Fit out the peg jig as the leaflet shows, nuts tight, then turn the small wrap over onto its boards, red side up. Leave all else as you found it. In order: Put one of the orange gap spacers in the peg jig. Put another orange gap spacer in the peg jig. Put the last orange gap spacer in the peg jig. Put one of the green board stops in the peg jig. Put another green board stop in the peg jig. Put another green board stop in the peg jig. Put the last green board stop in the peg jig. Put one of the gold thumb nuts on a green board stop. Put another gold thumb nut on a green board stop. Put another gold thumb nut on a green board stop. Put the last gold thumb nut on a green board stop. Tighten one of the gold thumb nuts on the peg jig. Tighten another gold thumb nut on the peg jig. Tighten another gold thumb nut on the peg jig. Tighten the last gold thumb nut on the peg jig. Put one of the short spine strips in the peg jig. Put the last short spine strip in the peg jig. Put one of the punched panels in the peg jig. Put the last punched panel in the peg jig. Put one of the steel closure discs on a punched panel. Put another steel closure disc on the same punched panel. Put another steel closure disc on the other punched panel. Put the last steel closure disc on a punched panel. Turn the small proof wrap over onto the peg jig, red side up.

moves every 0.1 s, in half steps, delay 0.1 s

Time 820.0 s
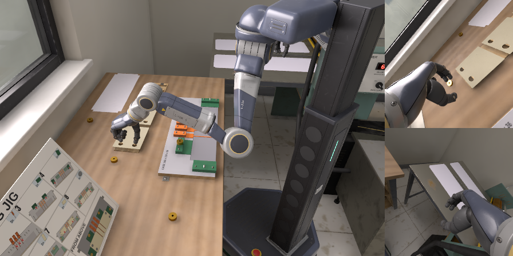C537 R614649604500600500466500594037t515521625i524573626m506572625r490541566l479539559e677644549 L441669452501600500595499469039t515480624i524426625m506426625r490460566l479461560e536649425

L436520479500462502500
L465528487
L487524493498496502500
hold
L502502498
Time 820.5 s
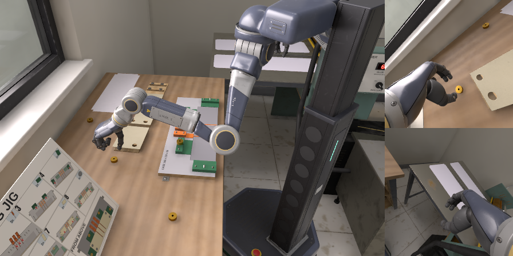C537 R614649604500600500466500594037t515521625i524573626m506572625r490541566l479539559e677644549 L429675449500600500600500491039t515480624i524426625m506426625r490460566l479461560e526647425

hold
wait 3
L502498496
hold
hold
hold
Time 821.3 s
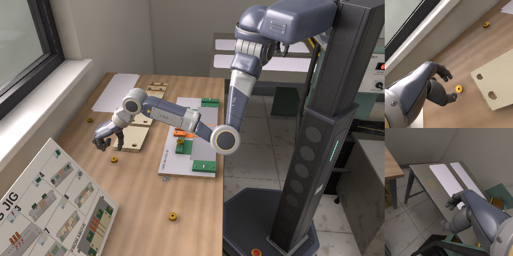C537 R614649604500600500466500594037t515521625i524573626m506572625r490541566l479539559e677644549 L429675448500600500600500491039t515480624i524426625m506426625r490460566l479461560e526647425

L502518498
L502538496
L504546496
L504544498
L502538498
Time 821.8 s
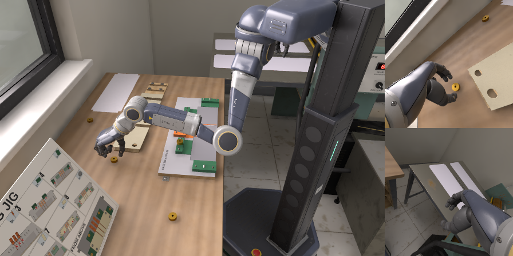C537 R614649604500600500466500594037t515521625i524573626m506572625r490541566l479539559e677644549 L429683448500600500600500491039t515480624i524426625m506426625r490460566l479461560e529649427

L502530498e509512515
L502516500
hold
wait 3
Lt500495500i500505500m500505500
hold
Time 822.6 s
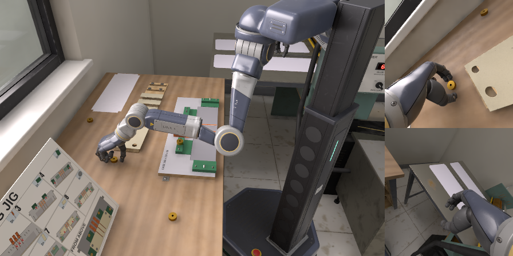C537 R614649604500600500466500594037t515521625i524573626m506572625r490541566l479539559e677644549 L429688448500600499600500491039t515480624i524426625m506426625r490460566l479461560e530651429

Lt500495500i500505500m500505500
Lt500496500i500505500m500505500
Lt500496500i500505500m500505500
Lt500496500i500505500m500505500
Lt500496500i500505500m500505500
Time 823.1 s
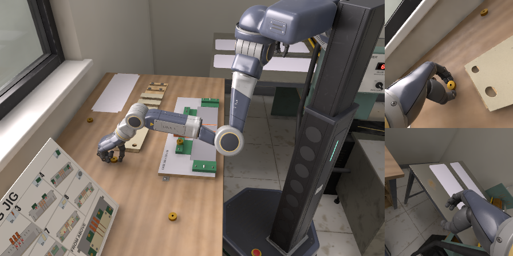C537 R614649604500600500466500594037t515521625i524573626m506572625r490541566l479539559e677644549 L429688448500600499600500491025t515473624i524434625m506434625r490460566l479461560e530651429

Lt500495500i500501500m500505500
Lt500501500m500505500
Lt500495499i499504499m500502499
Lt501486496i499509498m500505497r500499498l500500498
Lt501482494i499510497m500505497r500500497
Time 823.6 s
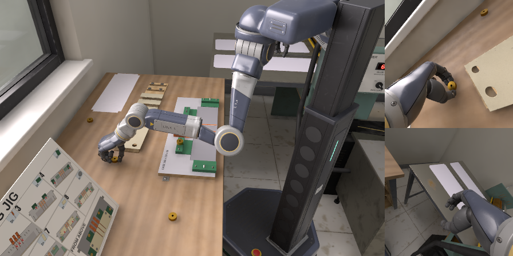C537 R614649604500600500466500594037t515521625i524573626m506572625r490541566l479539559e677644549 L429688448500600499600500491020t515472625i524436626m506439626r490460566l479461560e530651429

L502490498l501500497
L502470498t502484495i498510497m500506498r500500497
L504444502r500500497l501500498
L507422507r500500497l500500498
L522424524502504500500
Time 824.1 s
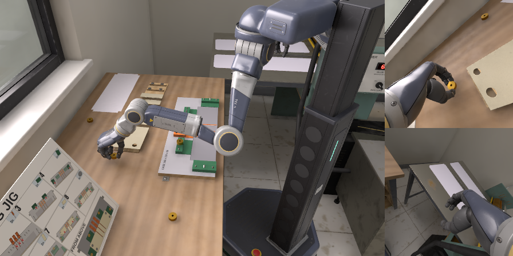C537 R614649604500600500466500594037t515521625i524573626m506572625r490541566l479539559e677644549 L430682448500600500600500491016t515469624i524437626m506439625r490460562l479461556e529649428

L546444548502510500500i499511497r500500497l500500498e508504505
L561468565500514500500t502482494i499512496m500507497l500499498e523518518
L568486574500516500500t503480494i498513496m500508497r500499497l500499498e530524525
L570496574500516498500t503478492i497514495m499509496l500499498e534526531
L570500574500516498500l500499498
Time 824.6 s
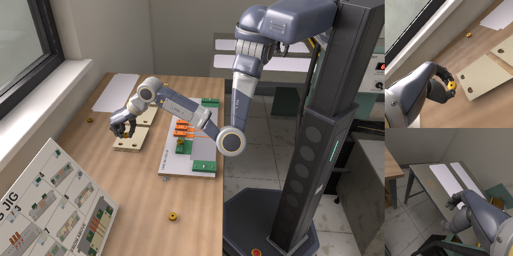C537 R614649604500600500466500594037t515521625i524573626m506572625r490541566l479539559e677644549 L442669462499600500598501481016t515470624i525437626m507440625r490460559l479460553e533651429

L568500576500516500500r500499499
L568500574500516500500l500499499
L570498574500516498500
L570500576500516498500r499499499e536522551
L570500574500516498500e542522556
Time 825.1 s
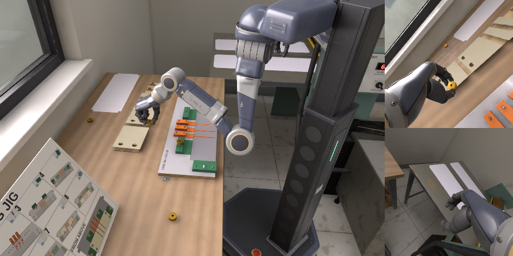C537 R614649604500600500466500594037t515521625i524573626m506572625r490541566l479539559e677644549 L461669483500600500594500466016t515469624i524437626m505440625r490459557l478458551e543658440

L568498574500516500500e533512537
L568498574500516500500e516502503
L570500574502516498500
L568502572502516498500
L565500568500516500500
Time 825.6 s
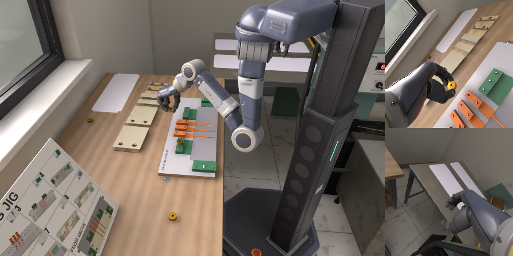C537 R614649604500600500466500594037t515521625i524573626m506572625r490541566l479539559e677644549 L480669505500600500588500452015t515469624i524437626m505440625r490458556l478458551e549660446

L556500557500514500500
L539504541500512498500
L524504526500508498500t502482494i498513496m500506497r500499499
L515504513t502484495i499512496m500505498
L509504507i499511496m500504498
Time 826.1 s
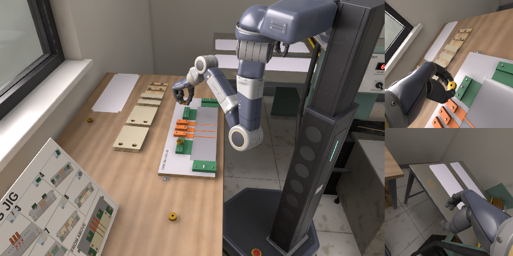C537 R614649604500600500466500594037t515521625i524573626m506572625r490541566l479539559e677644549 L493670519500600500582500442016t515469624i523437626m505440625r490458556l478458551e548661447

L507504507t502485495
L506506504502500500500
L506508502
L504506500
L500502498
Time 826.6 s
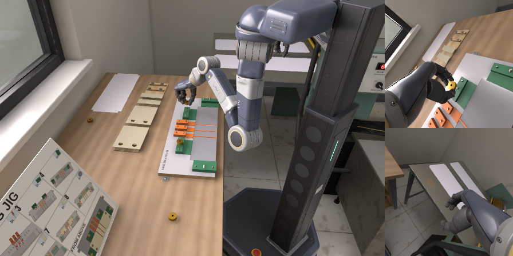C537 R614649604500600500466500594037t515521625i524573626m506572625r490541566l479539559e677644549 L495672521500600500582500442016t515470624i525437625m505440624r490457556l478458551e547660446

L500500498
hold
hold
L498514496
L497528494e485488467
L497528494
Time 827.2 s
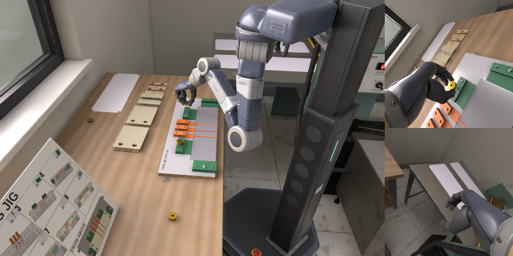C537 R614649604500600500466500594037t515521625i524573626m506572625r490541566l479539559e677644549 L495673521500600500582500442016t515470624i525437625m505440624r490457556l478458551e546660444

L496522496
L498516498
L502514498
hold
hold
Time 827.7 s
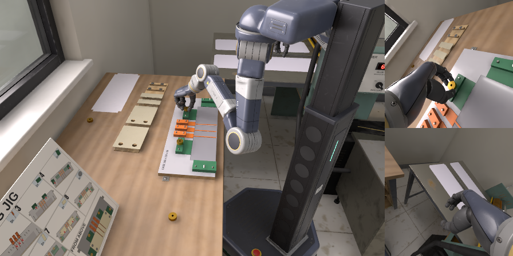C537 R614649604500600500466500594037t515521625i524573626m506572625r490541566l479539559e677644549 L495680521500600500582500442016t515470624i525437625m505440624r490457556l478458551e544657438

hold
L500500498t501492498i499506498m500502499
Lt499500500i500501500m500501500
Lt500501500i500498500m500498500
Lt500502500i500497500m500497500
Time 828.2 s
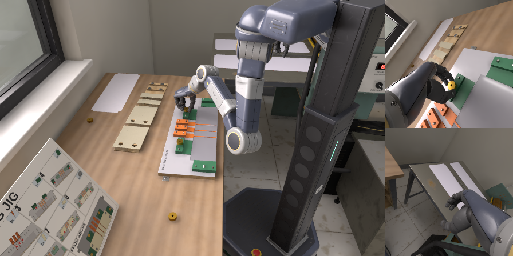C537 R614649604500600500466500594037t515521625i524573626m506572625r490541566l479539559e677644549 L494680521500600500582500442018t515471624i525436626m505439625r490457556l478458551e544657438

Lt501503500i500496500m500496500
Lt501508500i500492500m500491500r500501502l500501501
Lt500508500i499492500m500490500r500502506l501503503
Lr500501504l500501504
Lm501496501r500501503l500501503
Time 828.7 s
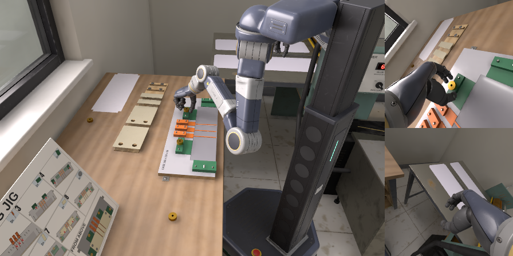C537 R614649604500600500466500594037t515521625i524573626m506572625r490541566l479539559e677644549 L495680521500600500582500442036t515479624i524427626m506429625r490459559l478460553e544657438

Lr500501505l500499504
L500488498r500501505l501501504
L500468498l501501504
L486454497500498500500r500500502
L460450497500494500500
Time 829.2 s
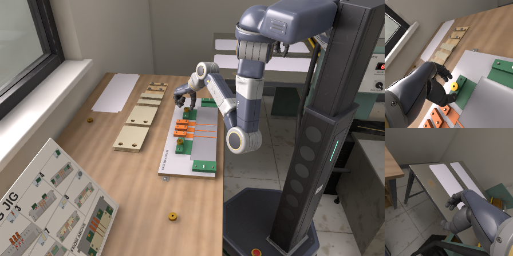C537 R614649604500600500466500594037t515521625i524573626m506572625r490541566l479539559e677644549 L494675521500600501582500442039t515480624i524426626m506427626r490460565l479461559e545658440

L436462495500490500500
L420486491498488500500e554508671
L409500488498486500500e526486671
L399500488500484502500
L393498487500484502500
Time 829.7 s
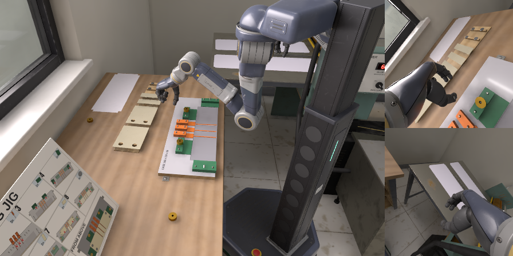C537 R614649604500600500466500594037t515521625i524573626m506572625r490541566l479539559e677644549 L474669519501600501587499452039t515480624i524426626m506427626r490460566l479461559e556661480

L391498487500484502500
L391498487498484502500
L391498487498484504500
L393498487500484504500
L393500487500484502500
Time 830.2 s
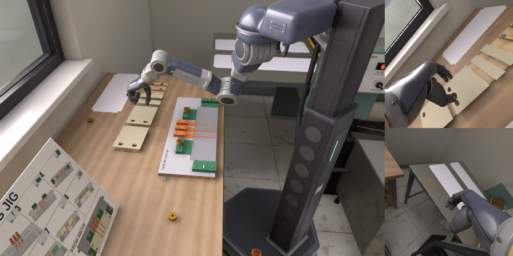C537 R614649604500600500466500594037t515521625i524573626m506572625r490541566l479539559e677644549 L441669516501600500594499466039t515480624i524426626m506427626r490460566l479461559e534648508

L393500487500484502500e422452524
L393498487500484504500e422452516
L395498487500484504500
L395500487498482504500
L395502487498482502500
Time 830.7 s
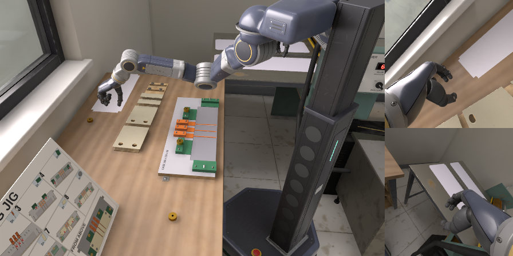C537 R614649604500600500466500594037t515521625i524573626m506572625r490541566l479539559e677644549 L414669514501600500598499479039t515480624i524426626m506427626r490460566l479461559e515636512

L401508488500484502500
L419518489500486504500
L450528492500490504500
L478526496
L494516498
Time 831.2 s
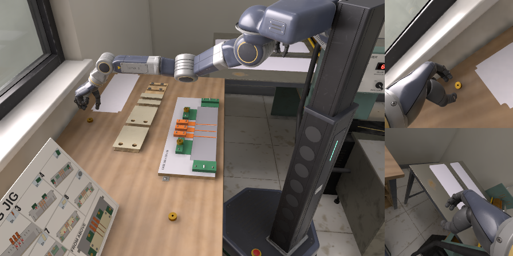C537 R613648604500600500466500594037t515521625i524573626m506572625r490541566l479539559e677644549 L393673512501600500600499491039t515480624i524426626m506427626r490460566l479461559e496624505

L500506498
hold
hold
hold
L496518498
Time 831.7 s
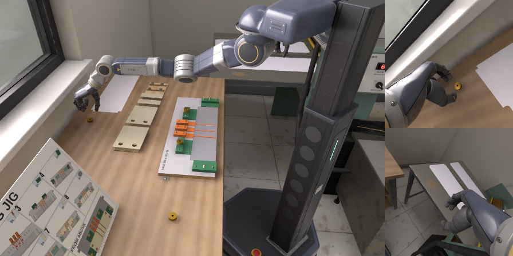C537 R614649604500600500466500594037t515521625i524573626m506572625r490541566l479539559e677644549 L392675512500600500600500491039t515480624i524426626m506427626r490460566l479461559e496625503

L490538499
L488544499
L492542499
L496538498
L500530498
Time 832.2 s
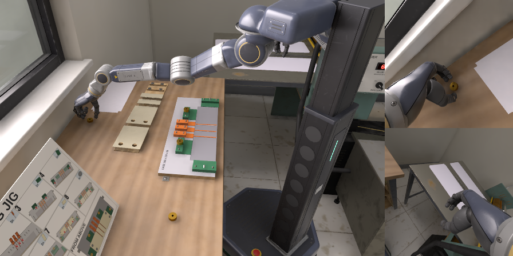C537 R614649604500600500466500594037t515521625i524573626m506572625r490541566l479539559e677644549 L390685512500600500600500491039t515480624i524426626m506427626r490460566l479461559e492624499

L502516498
hold
hold
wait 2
Lt500496501i500505500m500505500
Lm500506500
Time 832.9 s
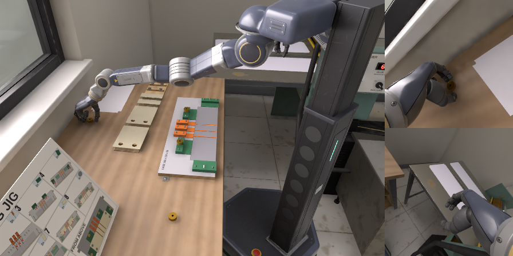C537 R614649604500600500466500594037t515521625i524573626m506572625r490541566l479539559e677644549 L389689512500600500600500491039t515480624i524426626m506427626r490460566l479461559e492625497

Lt500495500i500505500m500506500
Lt500494500i500506500m500506500
Lt500494500i500506500m500506500
Lt500495500i500506500m500506500
Lt500495500i500506500m500506500
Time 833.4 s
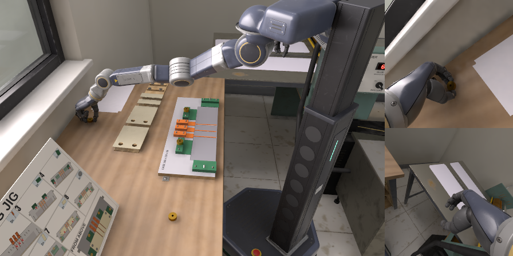C537 R614649604500600500466500594037t515521625i524573626m506572625r490541566l479539559e677644549 L389689512500600500600500491022t515472625i524435626m506436626r490460566l479461559e492625497

Lt500499499i500502499m500502499
Lt501490497i499504498m500504497r500500499
Lt502481494i498507497m499507496r500500497l501500498
L502496500t502475492i498510497m499510496
L502478500t502477492i498511497m499510496r500500497l501499497
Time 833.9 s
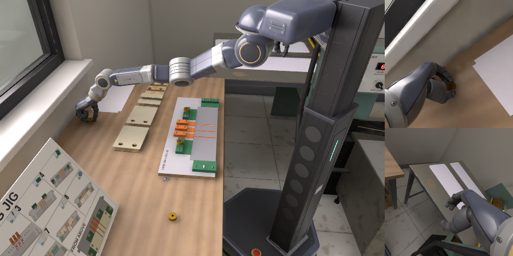C537 R614649604500600500466500594037t515521625i524573626m506572625r490541566l479539559e677644549 L390689512500600500600500491017t515470624i523437625m506439625r490460564l479461558e492625497

L504454498r500500497l501500497
L512430497t502479493i499513496e515492533
L526418500500504500500r500500497l500500498
L555432509500514500500
L585458519500526498500r500499497l500500498
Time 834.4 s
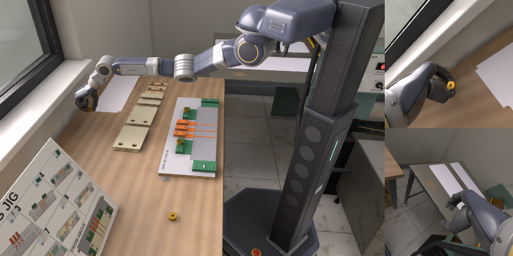C537 R614648604500600500466500594037t515521625i524573626m506572625r490541566l479539559e677644549 L393673512499600500599501488016t515469624i525437626m506439625r490460560l479461554e496624504

L598478524500534498500
L602492526500536498500t501479493i497512496r500499498l500499498
L604500527500536498500
L602502526500536498500e570540508
L602500526500536498500r500499499l500499499e566536503
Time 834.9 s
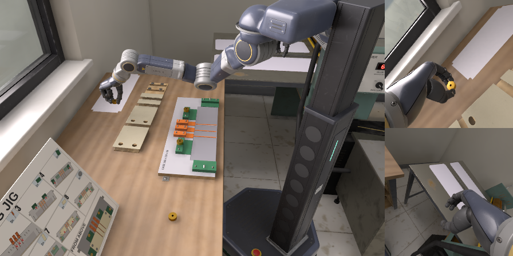C537 R614649604500600500466500594037t515521625i524573626m506572625r490541566l479539559e677644549 L421669519499600500591500458016t515469624i524437626m506439625r490459557l478460552e515637511

L604500527500536498500e565538495
L602500526500536498500
L602500526500536498500r499499499l500499499
L602502526500536498500
L602502526500536498500
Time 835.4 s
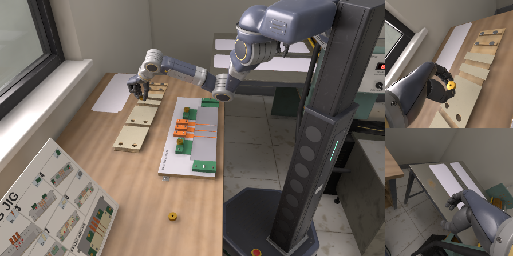C537 R614649604500600500466500594037t515521625i524573626m506572625r490541566l479539559e677644549 L449669527499600500571501430016t515469624i524437626m506439625r490458556l478458551e534648509

L602500526500536498500e555526468
L602500528500536498500e551524466
L602502528500536496500e546524458
L602502526500536496500e540522451
L602500526500534498500e536520447
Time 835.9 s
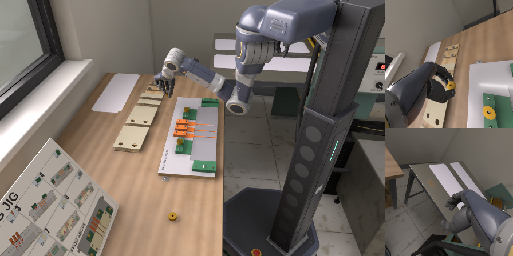C537 R614649604500600500466501594037t515521625i524573626m506572625r490541566l479539559e677644549 L477669535499600500544500410016t515469624i524437626m506439625r490458556l478458551e549656498

L604502527500536498500e531520444
L604502527500536498500e523518446
L602500526500536498500
L598500524500534498500
L591502521500532498500
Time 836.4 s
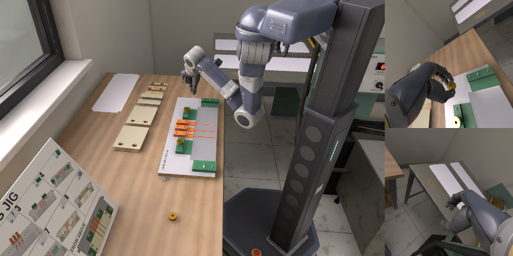C537 R614649604500600500466501594037t515521625i524573626m506572625r490541566l479539559e677644549 L506669543499600500511500401016t515469624i524437626m506439625r490458556l478458551e556661482

L571504518500530498500
L549504512500524498500
L530504506500512498500
L518504503500504498500
L512504501i498513495r500499500
